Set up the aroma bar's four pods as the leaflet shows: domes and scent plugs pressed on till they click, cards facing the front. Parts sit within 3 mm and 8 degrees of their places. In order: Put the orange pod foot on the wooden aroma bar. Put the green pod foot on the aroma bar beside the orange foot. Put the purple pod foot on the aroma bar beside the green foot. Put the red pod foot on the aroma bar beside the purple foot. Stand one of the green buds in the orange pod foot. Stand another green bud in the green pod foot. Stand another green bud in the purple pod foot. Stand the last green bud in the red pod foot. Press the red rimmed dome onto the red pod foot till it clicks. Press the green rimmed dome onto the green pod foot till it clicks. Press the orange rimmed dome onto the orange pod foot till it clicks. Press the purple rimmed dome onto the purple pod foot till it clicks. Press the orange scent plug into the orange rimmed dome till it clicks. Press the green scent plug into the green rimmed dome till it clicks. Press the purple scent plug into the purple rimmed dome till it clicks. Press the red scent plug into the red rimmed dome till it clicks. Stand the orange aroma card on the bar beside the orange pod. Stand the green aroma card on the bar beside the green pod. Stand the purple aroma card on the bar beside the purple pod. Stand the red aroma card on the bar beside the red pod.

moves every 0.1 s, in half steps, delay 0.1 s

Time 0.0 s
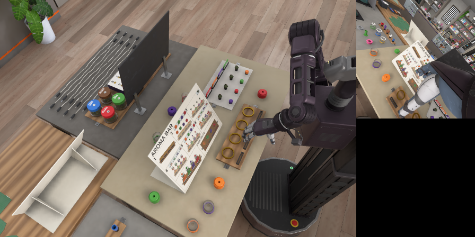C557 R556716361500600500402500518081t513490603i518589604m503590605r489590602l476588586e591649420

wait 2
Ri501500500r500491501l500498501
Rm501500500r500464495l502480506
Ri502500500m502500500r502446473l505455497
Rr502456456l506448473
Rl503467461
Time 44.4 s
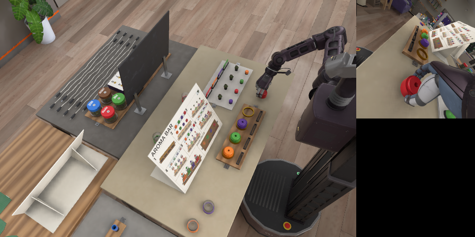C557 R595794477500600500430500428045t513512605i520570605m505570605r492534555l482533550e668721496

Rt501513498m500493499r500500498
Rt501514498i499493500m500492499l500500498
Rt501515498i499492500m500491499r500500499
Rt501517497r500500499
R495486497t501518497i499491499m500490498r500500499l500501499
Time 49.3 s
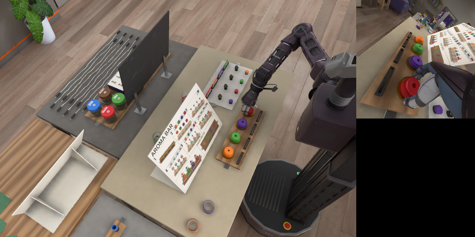C557 R571787446503600500430502428054t513506605i520573605m506573605r491534552l482533547e633719502

R436454547t500504500i500495500m500495500
R420474562499500502500t500504500i500495500m500495500
R413492567t500504500i500495500m500495500
R412498569501500503500t500504500e448500493
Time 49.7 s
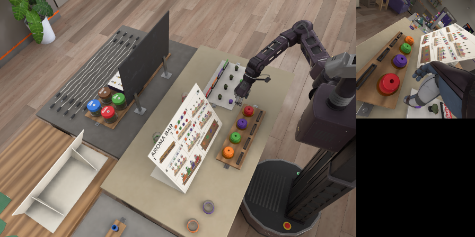C557 R559778455502600500430502428044t513510605i520567605m506567605r491534555l482533550e629715502

R414502566501500503500t500504500e443502491
R416510565t501515497i499492499m499493498r500500498l500500498e439514489
R433524553501500503500t499501500i499500500m499500500r501500500l500500499e451520488
R461536530t499498500i500502500m500502500r500500501l500500501e465524490
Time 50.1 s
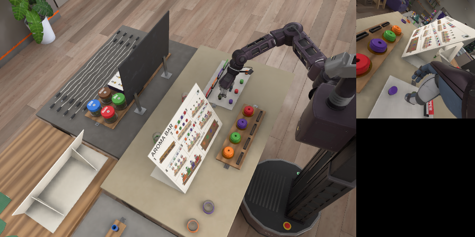C557 R541779469501600499430501428032t513517604i520562605m505562605r491534555l482533550e617716500

R485534513r500500501l500500501
R496518503
hold
hold
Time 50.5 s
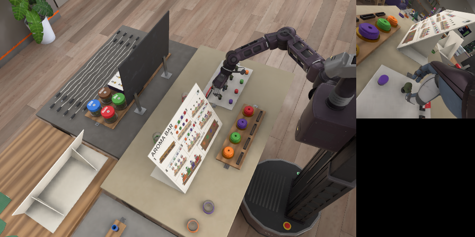C557 R536785473501600499430500428036t512516604i520564605m505564605r492534556l482533550e612720498

R502500496
hold
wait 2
R499512497t500503500i500499500m500499500
R500524496t501508499i500497500m500497500r500500498l500500499
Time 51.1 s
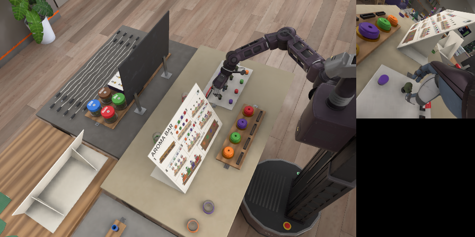C557 R536785473500600500430500428036t512515604i520564605m505564605r492534556l482533550e612720498

R500530496t500503500i500499500m500499500r500501500l501500500
R501524498t500506499i500497500m500497500r500500499l500500499
R501514498t500497500i500499500m500499500r500500501l500500501
hold
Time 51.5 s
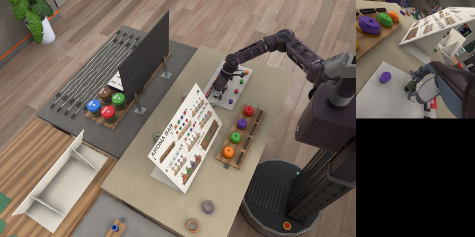C557 R536790473501600500430500428029t513521604i520562605m505562605r492534555l482533550e611723498

Rt500496501
Rt500503500i500495500m500496500
Rt500504500
Rt500505500i500495500m500496500
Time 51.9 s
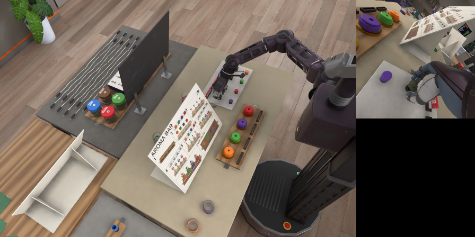C557 R535791473500600500430500428029t513518604i520560605m505560605r492534555l482533550e611724498

Rt500504500i500496500m500496500
Rt500499500i500499500m500498500
Rt500503499i500498499r500500499l500500499
R501500498t500509498i499496499m500497499r500500498l501500498
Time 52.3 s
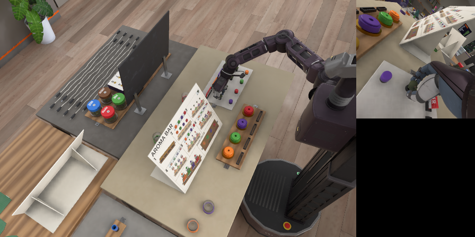C557 R535791473500600500430500428022t513521605i520556606m505556605r492534556l482533550e611723498

Rt501511498r500500497
Rt501510498i499495499m500495498l501500498
Ri499494499r500500498l501500498
Rm500494498r500500498
